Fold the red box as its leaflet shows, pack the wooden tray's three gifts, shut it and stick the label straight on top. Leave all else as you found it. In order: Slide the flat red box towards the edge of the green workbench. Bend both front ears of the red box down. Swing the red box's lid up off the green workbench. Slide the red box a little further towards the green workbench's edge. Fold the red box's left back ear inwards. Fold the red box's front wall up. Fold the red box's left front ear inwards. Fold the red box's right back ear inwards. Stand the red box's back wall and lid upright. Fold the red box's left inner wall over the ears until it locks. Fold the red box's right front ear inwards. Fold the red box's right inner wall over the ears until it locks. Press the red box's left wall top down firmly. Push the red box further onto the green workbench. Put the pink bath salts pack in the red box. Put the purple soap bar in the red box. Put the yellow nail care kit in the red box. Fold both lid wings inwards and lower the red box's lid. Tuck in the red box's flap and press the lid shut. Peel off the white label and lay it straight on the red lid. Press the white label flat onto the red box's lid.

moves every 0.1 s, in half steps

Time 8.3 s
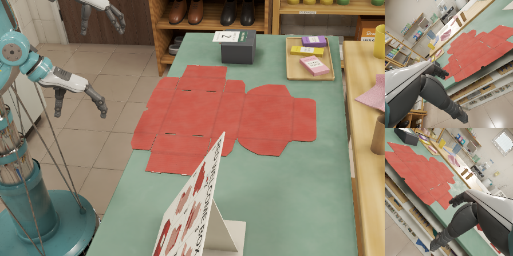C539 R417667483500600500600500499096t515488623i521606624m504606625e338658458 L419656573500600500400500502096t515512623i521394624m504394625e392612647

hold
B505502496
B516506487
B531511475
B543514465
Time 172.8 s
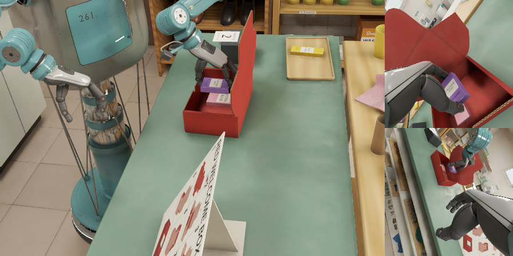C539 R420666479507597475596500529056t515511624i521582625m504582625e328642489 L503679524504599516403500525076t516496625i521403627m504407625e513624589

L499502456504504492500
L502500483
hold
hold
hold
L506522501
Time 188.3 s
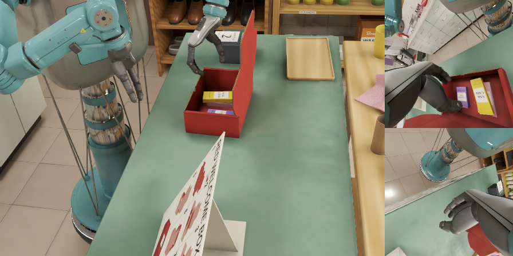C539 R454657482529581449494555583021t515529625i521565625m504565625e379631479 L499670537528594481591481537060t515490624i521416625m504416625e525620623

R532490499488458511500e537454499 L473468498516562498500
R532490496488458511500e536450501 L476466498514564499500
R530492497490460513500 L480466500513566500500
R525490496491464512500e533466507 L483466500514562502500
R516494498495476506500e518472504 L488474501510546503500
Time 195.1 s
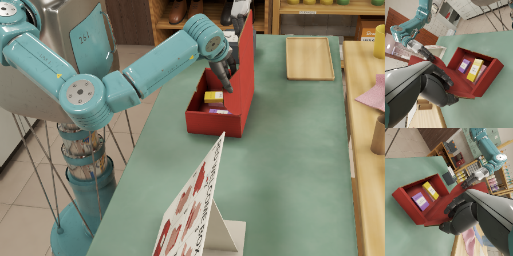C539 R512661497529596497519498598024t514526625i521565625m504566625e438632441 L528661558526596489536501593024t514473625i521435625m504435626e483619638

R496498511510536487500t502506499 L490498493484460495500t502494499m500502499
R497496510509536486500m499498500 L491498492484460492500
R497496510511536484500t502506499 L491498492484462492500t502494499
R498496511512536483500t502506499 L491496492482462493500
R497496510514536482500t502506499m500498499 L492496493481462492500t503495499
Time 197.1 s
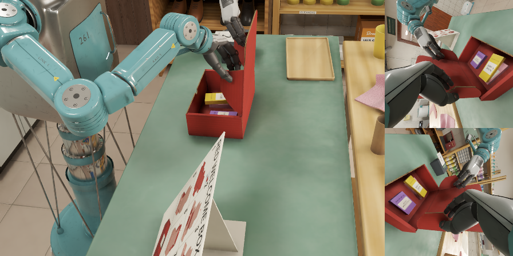C539 R513659504545588488537494593020t516530624i521565625m504565626e435633439 L525659550546588488513507599021t517471624i521435625m504435625e479618645

R502500499t499501500i500496500m500495500 L502500499t499498499i500503500m500504500
R505500494500500500500t499500500i500495500 L504500495501498502500t499499500
R508500491i500495500m500494500 L506498491t499499500i500503500m500505500
R510500490501500502500i500495500m500494500 L509498488501498502500t499499500i500504500m500505500
R508498491i500495500m500494500 L507498490m500505500
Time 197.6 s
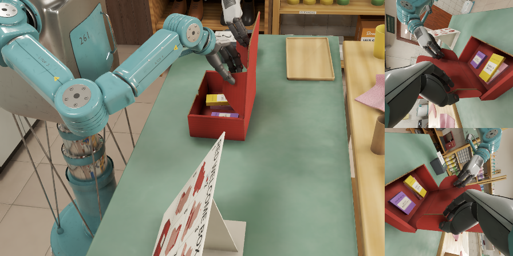C539 R515659503545589489536493593015t515527625i521558626m504557626e435633439 L527659549545589489512506599018t515474625i521440625m504442625e481618643

Ri500494500m500494500 Li501504500m500505500
Ri500494500m500495500 Li501504500m500505500
Rt500506499i500498499m500499499 Li500504500m500505500
Rt501516495i499493496m500497497 Li500504500m500504500
Rt503529490i499486493m500493496 Li500504500
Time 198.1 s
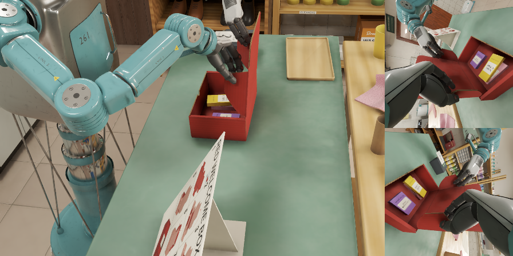C539 R515659502545589489537493593001t515533623i521549623m504550624e435633439 L527659548545589489512506599013t515475625i521446625m504449625e481618642

Rt504537482i498481489m500490494 Li500504500
Rt504532485 Lt501487498i499503499m500502499
Rt504532484i497481489m501491495 Lt502475493i499510495m501506497
Lt504464485i498517490m501510494
Lt504465483i499517490m501510494
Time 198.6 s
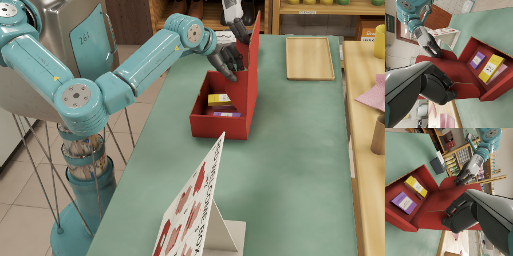C539 R515659502545589489537493593000t516536623i520549623m502548623e435633439 L527659548545589489512506599000t516465623i521453623m505452624e481618642

Ri498480489 Li498517490m500512493
hold
hold
R475508494496498488500 L478508507498498487500t504468484m501512493
R450516490492498473500 L452516513494498472500
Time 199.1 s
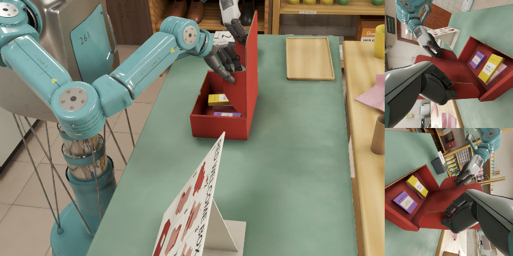C539 R512660501550586487535493593000t515536623i521547623m502548623e433634437 L524660549550586488512507599000t515464623i520453623m504452624e480618644

R439522496491498464500 L439524516492500466500
R442528506492500463500t504532484m503489493 L441528515491500464500
R448536511492500463500 L448536514491500464500
R452542513491500464500 L452544513491500464500
R457550513491500464500 L458552511491500464500
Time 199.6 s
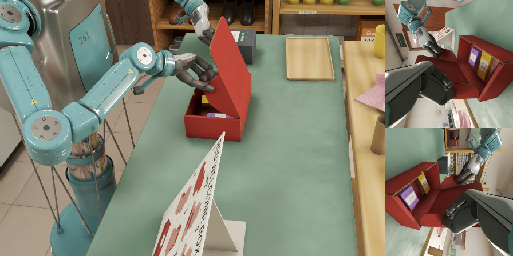C539 R499667503576563482532489594000t514536623i521547623m505549623e416645431 L510666552575563481516511598000t515464623i520453622m503451624e470629655

R463554511492502463500 L464558512491498464500
R469558509492502463500t505532484m500490495 L470562510492498463500
R473560508489500463500 L474566509492498463500
R479564506489500463500 L483570508491498464500
R486562505492500466500 L489568506492500466500e434574495
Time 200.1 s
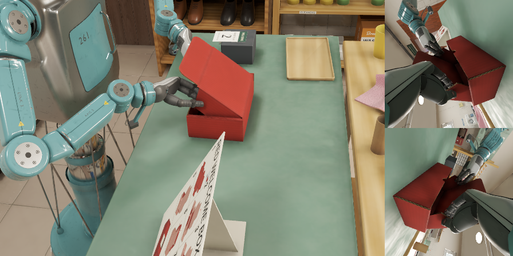C539 R492681505592533478527486595000t514536623i521547623m508549623e396664437 L504680554592533477519514597000t514464623i520453623m503452624e454650658

R492542503494502479500 L492550503496500478500e455546494
R497518500
hold
Rt506532484
hold
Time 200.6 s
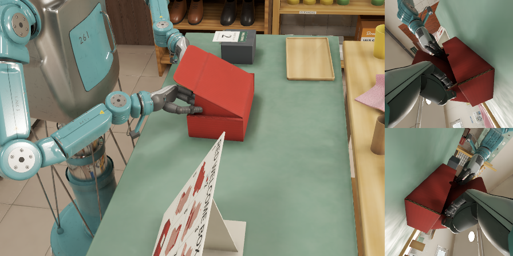C539 R491684505594526477527486595000t514536623i521547623m508549623e388670443 L503683554594525477520513597000t514464623i520453623m503452624e449655658

Rt505523490i498487493m497492496 Lt504477490i499512494m502509495
Rt501507498i499496498m499498499 Lt501493498i500504499m501503499
R501498502t500499500i500501500m501500500 L503506500t500501500i500499500m498500500
R500496500t500499500i500502500m502501500 L503504500t500501500i500498500m497499500
R496494501t500499499i500502500m501502500 L500500503t501501500i500497500m499498500
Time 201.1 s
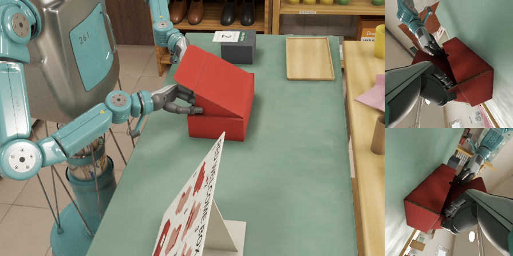C539 R491684505594527477527486595002t514532623i521548623m508550624e389669443 L503683554594526477520513597002t513468624i521452623m504450624e449655658

R479488506t500499499i500503500m501503500 L482492506t501501499i500497500m499497499
R460482507t501497500i500510501m501508501 L463484511t502504500i500492501m499491500
R447478500t501497501i500511502m499509501e469484479 L453480521i500490502m500489501
R444480485i500510502m498508501 L458480534i500491502
R453482458t501501501m497504501 L478482557t501499501i500494501m501495501
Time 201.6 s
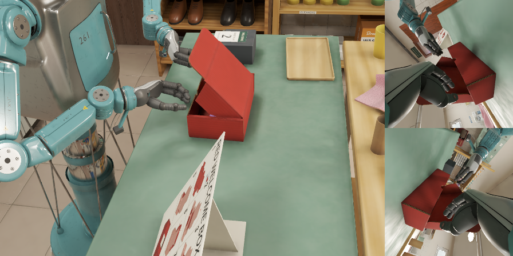C539 R480679504594527477527486595017t515529624i521560625m507561625e382666438 L493679560594527477520513597017t515472624i521440625m504439625e445651663

R467484437i500503501m498502501 L497484572t500498501
R481488439m498501500 L508488567
R491494452t500501500 L512492549t500498500
R497498472499500498500 L509496526
R500500490 L504500509
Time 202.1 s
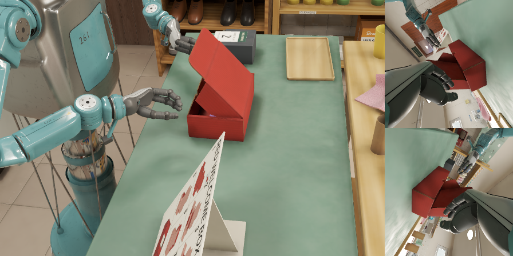C539 R476676492594526477527487595017t515531624i521562626m504562625e373656430 L495676573594527477520513597016t515469624i521438625m504437625e440638673

Li500499500
hold
Ri500501500m500501500 Lt500501500m500499500
R500498500502498503500t500494500i500507500m500507500 L502500499500498503500t500506500i500494500m500494500
R502496499505496506500t500489500i500512500m500512500 L504500499t500512500i500488500m500488500
R506488498513492518500t500484500i500516500m500516500 L512500499501496512500t500516500i500484500m500484500
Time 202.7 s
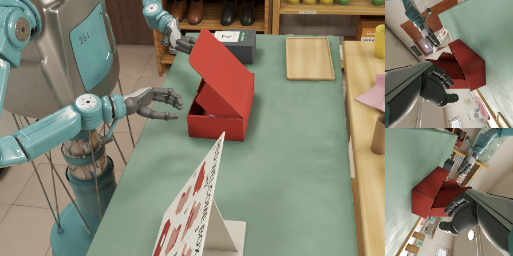C539 R476676492593529479526486595028t515525624i521569626m504569625e374654429 L495676573594528478519514597028t515475624i521432625m504431625e440638673

R509480496524488532500t500483500i500517500m500517500 L519500498504492522500t500518500i500483500m500483500
R508472494528488544500t500482500i500517500m500517500 L526500498505488529500t500517500i500483500m500484500
R504468492529490548500t500482500i500517500m500517500 L529500498505484534500m500489500
R501464492527494549500t500482499i500517499m500517500 L530500500505484536500
R498462491525498549500t500484498i500512499m500515500 L528500501505486536500
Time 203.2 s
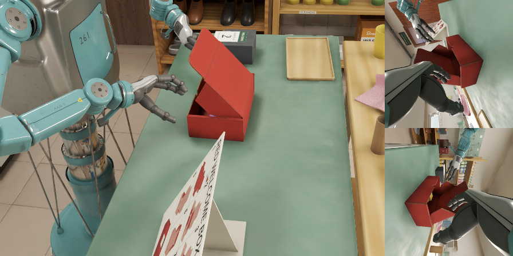C539 R477670491577563497526473593084t515498624i521597626m504597625e386633418 L502677573585551490504513599072t515496625i521409625m504410625e447636670

R498458491523504548500i500509499m500510500 L527502502505486536500
R500448493523510550500 L529502505505484536500
R502438496525516549500 L532502506505484536500
R509428498527526542500 L534502505505484539500
R518424504530536533500 L534502505505486539500
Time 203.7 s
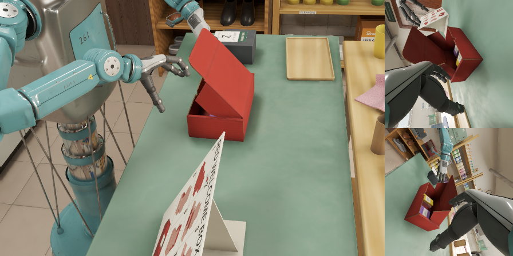C539 R476657489545589507549469581096t515487623i521605625m504606625e392621416 L509679575564577503487507599073t515497624i521409625m504409625e456633666

R530428510532542523500 L537500502505488539500
R541434521535544513500 L538500501505488539500e543482470
R559436541535544503500 L540500497505490539500
R570438560526536495500 L542500496507492540500
R578446577507522482500e623518550 L545500496507494540500
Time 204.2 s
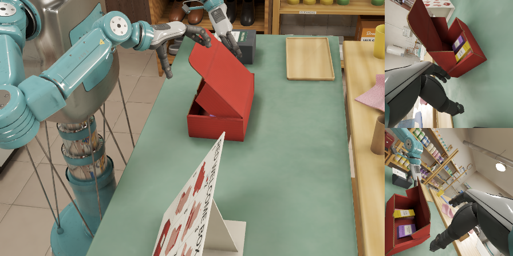C539 R488639498540590518577457547096t515487623i521604625m504606625e409623420 L519680575533594513477495597073t515497624i521409625m504409625e468630657

R578460589490510477500 L549498495507494540500
R576478601486502481500 L556496495509494541500
R568498607493502490500 L558494494512494539500
R556520611508508501500 L554494492513496533500
R540530600519512506500e566536588 L542492493512496526500
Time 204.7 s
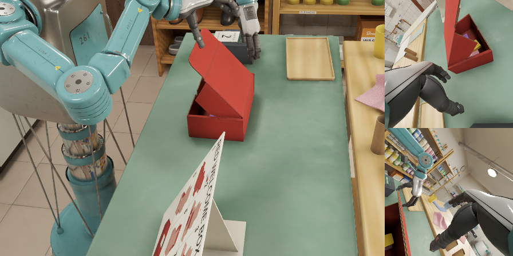C539 R507635524549586512576451543096t515487623i521604625m504606625e440627442 L531679574498598522478478595073t515497624i521409625m504409625e481628639

R521526567520510507500 L528494497509498516500
R508518534515506506500 L513496500505498506500
L504498499
R500504503
hold
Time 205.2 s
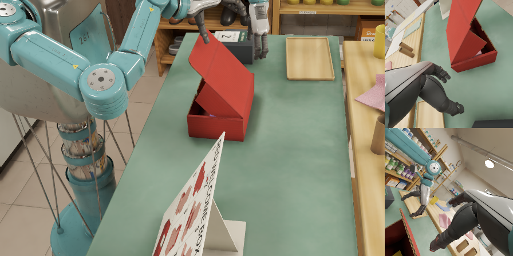C539 R510639533546587519580450533096t515487623i521604625m504606625e445632450 L535678574490596526478473594073t515497624i521409625m504409625e484627631

hold
hold
hold
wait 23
R476520508 L500500503
R452542513 L500500500
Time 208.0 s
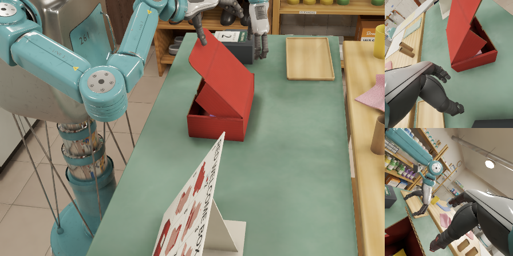C539 R507642534546587519580450533096t515488623i521604625m504606625e444633450 L535678574490596526478472594073t515497624i521409625m504409625e484627632

R442556513 L505500484
R444560512 L508500464
R452562509 L505502446
R459562509t501499500e473540498 L499504436
R466562508e473536498 L495504424
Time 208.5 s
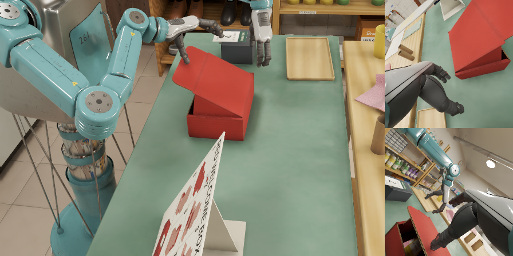C539 R494657537547586519580450533096t514489623i521604625m504606625e438645450 L536678562490596526478472594073t515497624i521409625m504409625e487627623

R472564506e474538499 L492504416
R478566504t502498499e472540499 L490510417
R485566504e470538500 L488514424
R488566504t502497499e470534500 L484518429
R490562503t503497499e473530501 L482524436
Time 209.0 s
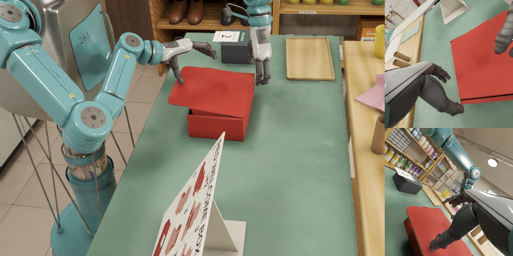C539 R489675538546587519580450533096t516488623i521604625m504606625e431655450 L532682541490596526478472594073t515497624i521409625m504409625e488628607

R496550501e478524501 L481530449
R500538500502500499500t501498499e483518500 L481532462
R500530500502500496500e483516498 L485530474
R500528497504500495500t500500499 L487526482
R506536495504500492500t500501500 L493516490
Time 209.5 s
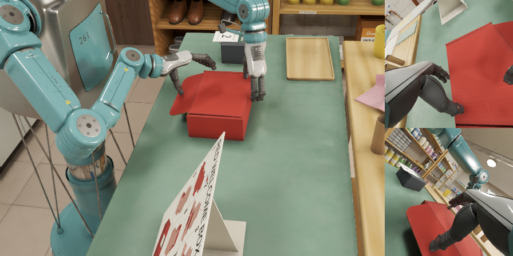C539 R489683538549585520579447533096t515488622i521604625m504606625e426659450 L528689533490596526478472594074t514498624i521409625m504409625e487631600

R508542494504500489500t499501500 L499506498
R511546494504500489500t502501500 Lt501499500
R514544495504500489500t497503500 L501500502
R496536495507502482500t500503500 L501500502500500500500t502499500
R479530496509502476500t495505501e444534502 L503500500503500500500t502499500
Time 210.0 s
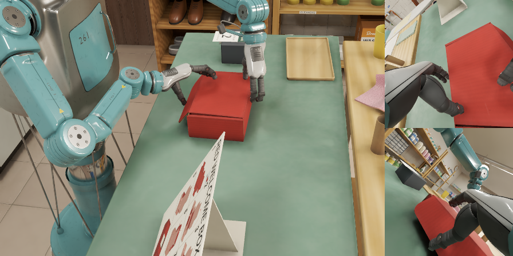C539 R489692538557578524573438530096t518488621i521604625m504606625e418666450 L528689533490596526478472594073t515497624i521409625m504409625e487631600

R482522496507500482500t501504501e458524501 Lt502499500
R494506499
Rt502502501
Rt499502501 Li501501501
Rt496502501
Rt501502501
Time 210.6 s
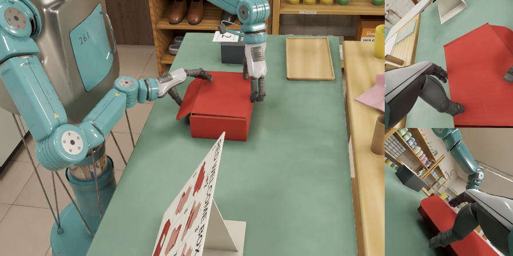C539 R487694537561575526569433529096t518490622i521604625m504606625e413669450 L528689533490596527478471593073t516497624i521409626m504409625e487631599

Rt501502500 Lt500499501i501501500
Lt499500500
Rt498502501
Rt500501501
Rt499501501 Li501501500
Rt498502500
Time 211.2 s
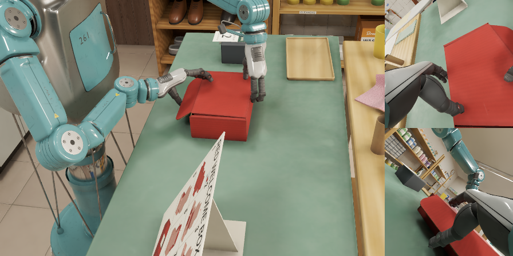C539 R487694537562575526569433528096t519490622i521604625m504606625e413669450 L528689533490596527478471593073t515497624i521409625m504409625e487631599

Rt500502500
Rt498502500
Rt500502501
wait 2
Rt497503501 Li501502500
Rt500502501
hold
Rt500502500 Lt499500501
Rt498502500
Rt499502500 Lt499499500
Rt500502501 Lt499502500i501501500
Rt499502501 Lt500496500i500504500m500502500
Rt498502501 Lt501489500i500508500m500504499
Lt501485500i500510500m500505499
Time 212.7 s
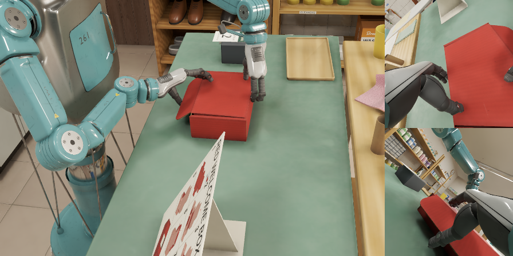C539 R487694537562575526569433528096t520490622i521604625m504606625e413669450 L528689533490596527478471593067t515494625i520412625m504412625e487631599

Rt495503500 Lt501489500i500508501m500503500
Rt498503500 Lt500494500i501503501m500500501
Rt500502500 Lt500498500i501501501m500498501
Rt499501501 Lt500501500i501500500m500497500
Lt500502500i501500500
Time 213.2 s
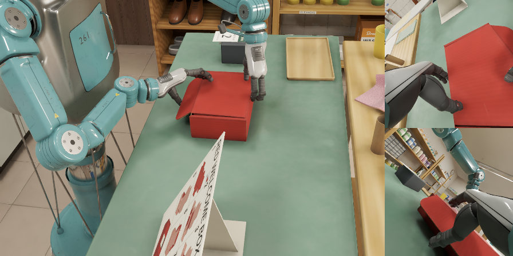C539 R488694537562575526569433528096t520490622i521604625m504606625e413669451 L529689533490596527478471593065t515492625i520412626m504411625e487631599

Lt500502500i501499500
Rt496503500 Lt500502500m500499500
Lt500502500i501499500
hold
R506492498t501501501 L501502502504498502500t500502500i501499500
R511482494500498497500t501501501 L502500503511496504500
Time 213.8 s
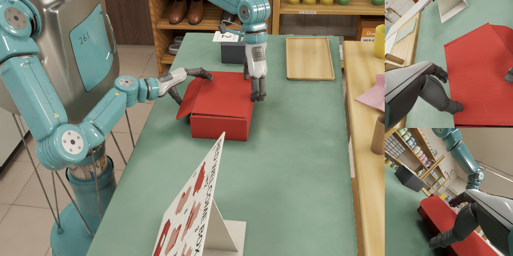C539 R488693537562574526569433528096t519489622i521604625m504606625e413669451 L529689533489595529477469592069t515494625i520410626m504410625e487631598

R515474494500496497500t500502501 L504498502514496505500t500502500i501499500
R518474494499496498500t497504501 L502500503512496503500t500503500i501499500m500499500
R520474497498496501500 L500500503512496503500
R522474499498498504500t496504501 L500498503512498503500
R523472498498500507500t500504501 L498500501511500504500i502502500
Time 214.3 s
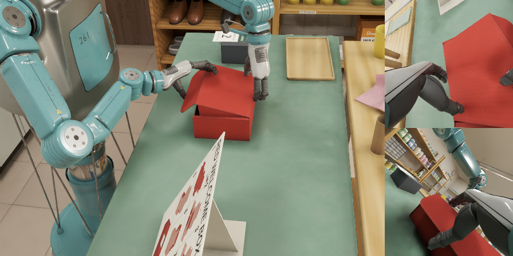C539 R492686536560576526569435530096t520488621i521604625m504606625e417665449 L530687534485591538475459588074t515497625i520406625m504410625e486628591

R523474498494500509500t499504501 L498500501511500504500i502504500
R526474501492498513500 L498500501510498503500i503504500
R528476501492498519500 L498498501507500502500i503505500
R531480501491500522500t496504501e558448504 L497498502505500504500i503506501
R531484501488500524500t499503501 L496498501505500504500
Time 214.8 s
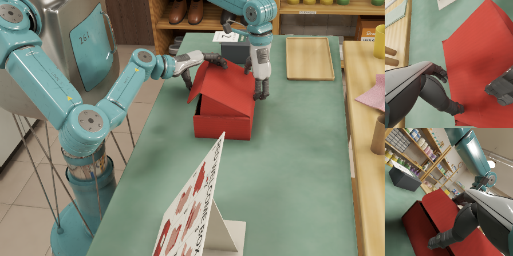C539 R498681536547586521579448534096t520488621i521606624m504606625e429656449 L530687535483588543474453585074t515497625i521407625m504410625e485626586

R528490501486498525500t498504502 L497498500i502506501
R523498500488498524500t498504501 Li502507501
R520500500488500524500
R521502502488500527500i500496501 Lt501499499
R526502501488498527500t498504502 Li502506500
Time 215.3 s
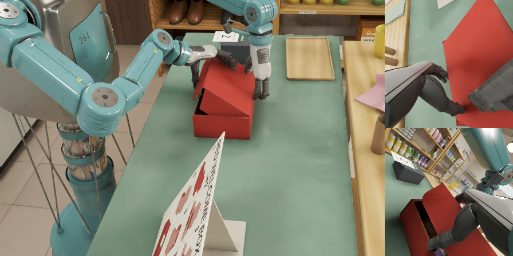C539 R503680536528595512587469538096t521487621i520608623m504607625e440645452 L530687534482588544474452584074t515498624i521409625m504410625e485626584

R527506499489498526500t497505502i501495502
R519508498492498519500t494506502
Rt497505501i501496501
R502506499t495505501
Ri501496501 Lt500500501
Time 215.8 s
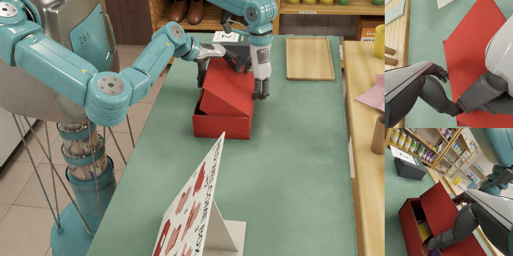C539 R506680536519598509589479539096t519488621i521605624m504607625e444640455 L530687534482588544474452584072t515497624i522410625m504410625e485626584

Rt499504501 Li501504501
hold
Ri501498501
Rt498504501 Li500503500
Ri501500500
Rt495504501
